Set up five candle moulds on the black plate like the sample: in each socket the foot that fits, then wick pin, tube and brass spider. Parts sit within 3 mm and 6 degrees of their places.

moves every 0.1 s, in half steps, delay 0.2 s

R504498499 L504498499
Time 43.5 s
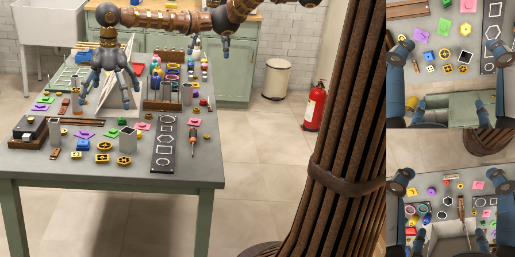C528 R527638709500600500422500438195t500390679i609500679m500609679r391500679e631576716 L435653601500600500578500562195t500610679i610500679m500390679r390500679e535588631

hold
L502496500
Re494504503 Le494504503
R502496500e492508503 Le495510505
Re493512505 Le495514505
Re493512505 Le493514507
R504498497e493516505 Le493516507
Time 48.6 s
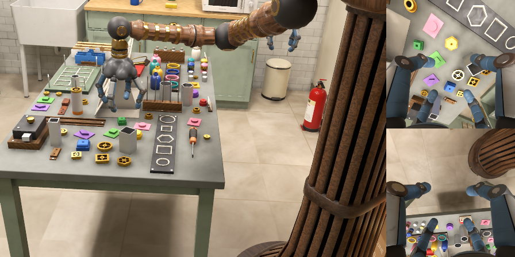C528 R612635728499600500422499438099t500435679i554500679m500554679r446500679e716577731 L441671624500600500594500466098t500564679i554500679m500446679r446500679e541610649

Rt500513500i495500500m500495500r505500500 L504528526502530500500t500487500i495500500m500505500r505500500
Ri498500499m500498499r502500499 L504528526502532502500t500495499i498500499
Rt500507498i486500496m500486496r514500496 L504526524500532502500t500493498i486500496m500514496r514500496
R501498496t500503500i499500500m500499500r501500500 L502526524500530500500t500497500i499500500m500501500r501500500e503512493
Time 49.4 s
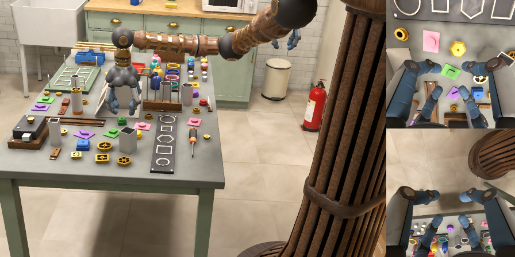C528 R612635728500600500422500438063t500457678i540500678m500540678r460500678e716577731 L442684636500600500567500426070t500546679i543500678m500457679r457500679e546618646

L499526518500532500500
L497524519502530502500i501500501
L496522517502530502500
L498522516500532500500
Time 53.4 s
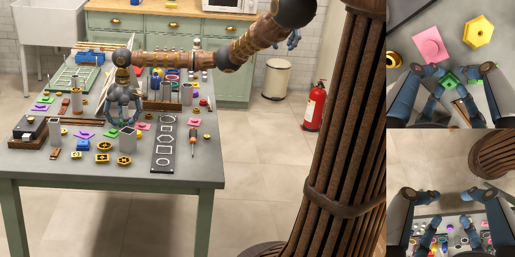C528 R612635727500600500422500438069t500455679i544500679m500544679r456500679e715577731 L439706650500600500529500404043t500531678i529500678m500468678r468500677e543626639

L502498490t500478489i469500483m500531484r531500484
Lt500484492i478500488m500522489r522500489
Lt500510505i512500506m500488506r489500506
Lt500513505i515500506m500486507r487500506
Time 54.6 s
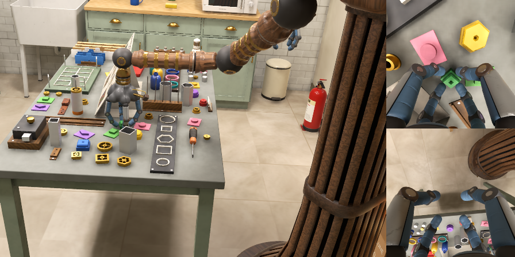C528 R612635727500600500422500438069t500455679i544500679m500544679r456500679e715577731 L440706649500600500529500404033t500526679i526500679m500473679r473500679e544627638

Lt500497498i494500497m500506497r505500497
Lt500492495i486500492m500513492r512500493
Lt500486492i479500488m500520488r519500489
L501486496r520499489e497490507
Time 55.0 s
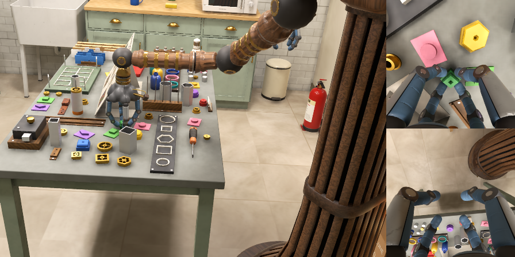C528 R612635727500600500422500438069t500455679i544500679m500544679r456500679e715577731 L440706649500600500529500404031t500525679i525500680m500475680r474500679e544627638

L503462493e502484512
L510438484500504500500e508486515
L518422469500506500500r519500490e516490514
L533426451500508500500e528502508
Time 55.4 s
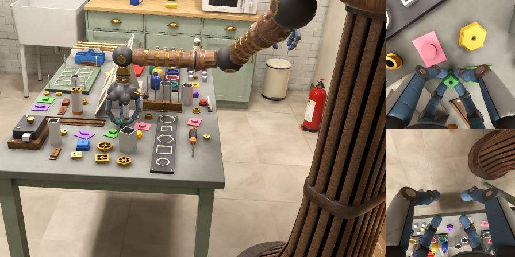C528 R612635727500600500422500438069t500455679i544500679m500544679r456500679e715577731 L441698647500600500528500404029t500524678i524500679m500476678r475500678e545625640

L551444434500512500500e540516498
L570468431498514498500e555532488
L586486440498516498500e570534483
L598500465500516498500e585512501
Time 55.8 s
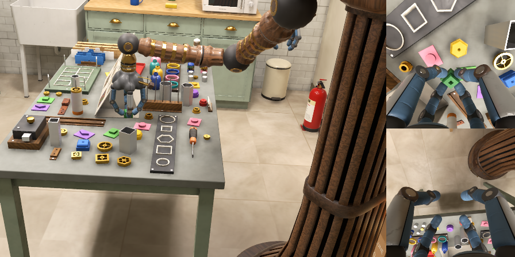C528 R612635727500600500422500438069t500455679i544500679m500544679r456500679e715577731 L449686637499600501521501402029t500524678i524500679m500476678r475500678e556629640

L606508494499516496500e596502506
L605514525497516496500e596508496
L595518542498516498500e591510486
L576526545498514498500e571508487
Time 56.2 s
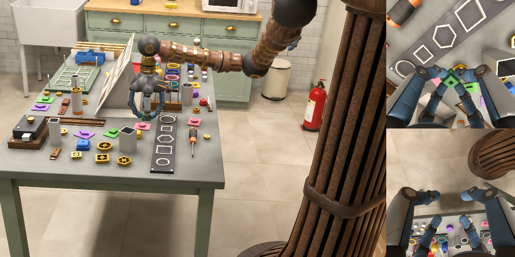C528 R612635727500600500422500438069t500455679i544500679m500544679r456500679e715577731 L474687634499600501508501400029t500524678i524500679m500476678r475500678e577632639

L550534535499510496500e543506487
L523530519e517504493
L507514505500502498500
hold
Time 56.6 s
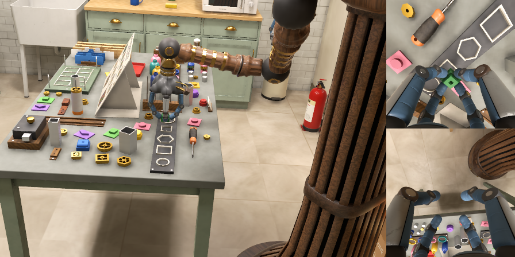C528 R612635727500600500422500438069t500455679i544500679m500544679r456500679e715577731 L485692642499600500500500400029t500524678i524500679m500476678r475500678e589634637

hold
hold
L502514498502502500500
L500528498
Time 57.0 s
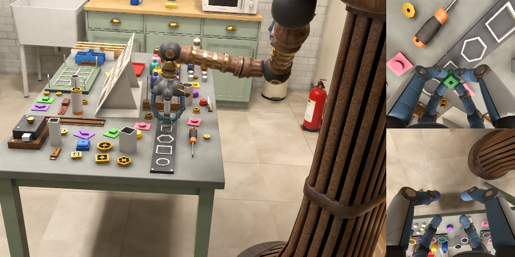C528 R612635727500600500422500438069t500455679i544500679m500544679r456500679e715577731 L486693642500600500500500400029t500524678i524500679m500476678r475500678e589634636

L498530498500502500500
L500524498
L502518498
L500512498
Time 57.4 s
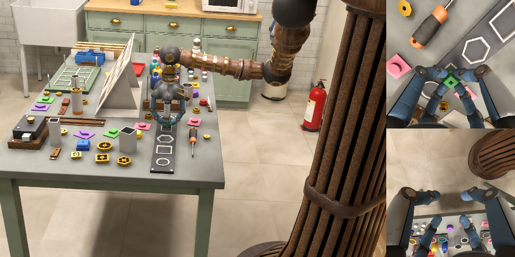C528 R612635727500600500422500438069t500455679i544500679m500544679r456500679e715577731 L486699643500600500498500400029t500524678i524500679m500476678r475500678e589636634

L500512498
L499512496
hold
L500502498
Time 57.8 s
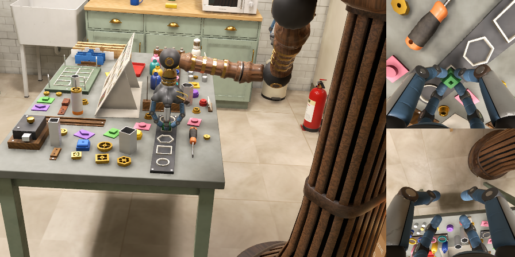C528 R612635727500600500422500438069t500455679i544500679m500544679r456500679e715577731 L486702643500600500498500400029t500524678i524500679m500476678r475500678e589637633

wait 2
Lt500493496i490500495m500509495r510500495
L499498496t500499500i499500500m500501500r501500500
Lt500501500i501500500m500499500r499500500
L501494496t500502500i501500500m500499500r499500500e499492508
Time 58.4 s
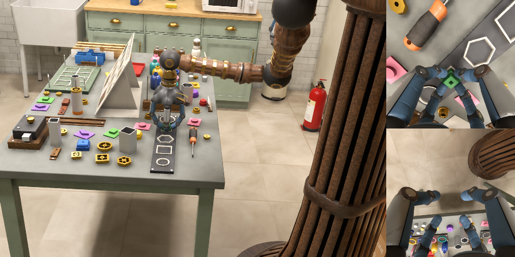C528 R612635727500600500422500438069t500455679i544500679m500544679r456500679e715577731 L486703643500600500498500400030t500525679i524500679m500475678r474501679e589637633

L502474498t500502499i502500499m500498499r498500499
L504452501t500502499i502500499m500498499r498500499
L511428508500498500500t500508500i510500500m500491500r491500500
L523412521500496500500t500513501i515500501m500486501r486500501e513464530
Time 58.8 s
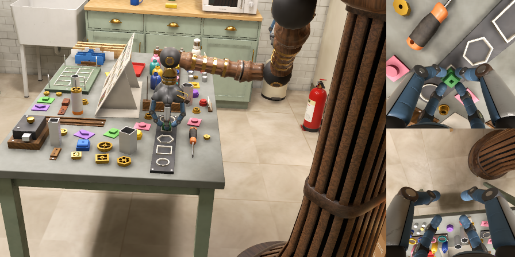C528 R612635727500600500422500438069t500455679i544500679m500544679r456500679e715577731 L486695643500600500498500400036t500528678i527500678m500473678r472501678e590635635

L538412535500492500500t500515501i516500501m500485501r485499501e527456534
L550422549500490498500i511500500e537456529
L556438562500488498500m500494500e542456524
L559452570500486498500e546456521
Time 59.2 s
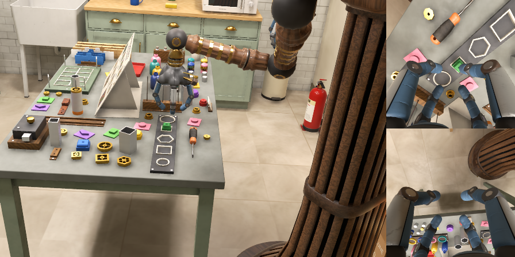C528 R612635727500600500422500438069t500455679i544500679m500544679r456500679e715577731 L494679651499600501504501400065t500543679i542500679m500458679r457500679e596627641

L558464576500486500500e545458517
L555472583500486500500e541458516
L550478588500484498500e536438527
L546484590500484498500e532424536
